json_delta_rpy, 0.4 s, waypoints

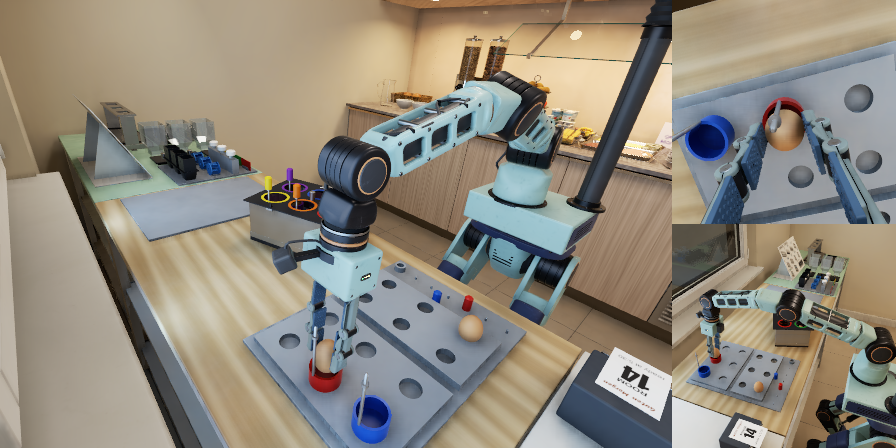R 736 54 88, 8 0 -100, 4 -100 0, 42. Base. Camera 992 341 491, -59 -67 -45, -77 64 7

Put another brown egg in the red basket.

{"arm": {"position": {"x": 1.6, "y": 0.3, "z": -18.3}, "rotation": {"roll": 0.1, "pitch": -0.3, "yaw": 0.0}, "grip": 0.29}, "base": {"forward": 0.0, "left": 0.3, "turn_left": 0.0}}
